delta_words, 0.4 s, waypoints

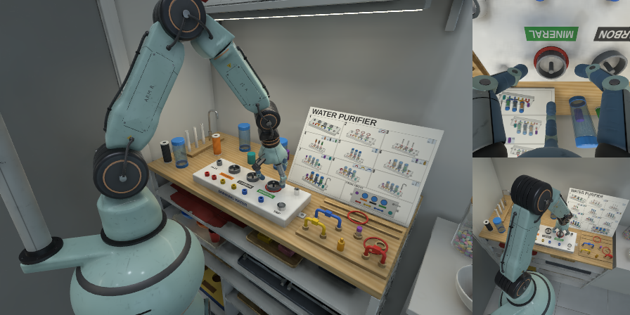R 114 514 788, 15 97 17, -33 -11 94, 80, tips 0 -48 147, 41 24 147, -42 24 146. Base. Camera 591, -3 48 88, 100 5 0

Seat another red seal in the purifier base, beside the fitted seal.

R up 7 open 1t500500500i501500500m500500500 B500500500
